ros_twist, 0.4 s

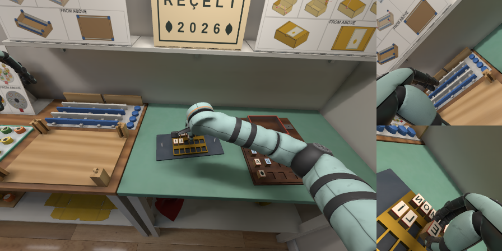R 599 -82 58, 0 -1 -100, 100 0 0, 19, tips 13 24 104, 19 56 105, 5 55 105. L 523 304 328, 0 1 -100, -100 0 0, 81, tips 13 10 103, 18 -89 104, 3 -90 105. Base. Camera 208 -10 508, 70 -11 -70, -13 -99 3

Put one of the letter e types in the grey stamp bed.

right_twist: {linear: {x: 0.008, y: 0.027, z: 0.000}, angular: {x: 0.00, y: 0.00, z: 0.00}}
right_gripper: {position: 0.004}
right_thumb: {thumb_x: 0.000, thumb_y: 0.000, thumb_z: 0.000}
right_index: {index_x: 0.000, index_y: 0.000, index_z: 0.000}
right_middle: {middle_x: 0.000, middle_y: 0.000, middle_z: 0.000}
left_twist: {linear: {x: 0.000, y: 0.000, z: 0.000}, angular: {x: 0.00, y: 0.00, z: 0.00}}
left_gripper: {position: 0.081}
left_thumb: {thumb_x: 0.000, thumb_y: 0.000, thumb_z: 0.000}
left_index: {index_x: 0.000, index_y: 0.000, index_z: 0.000}
left_middle: {middle_x: 0.000, middle_y: 0.000, middle_z: 0.000}
cmd_vel: {linear: {x: 0.000, y: 0.000}, angular: {z: 0.000}}
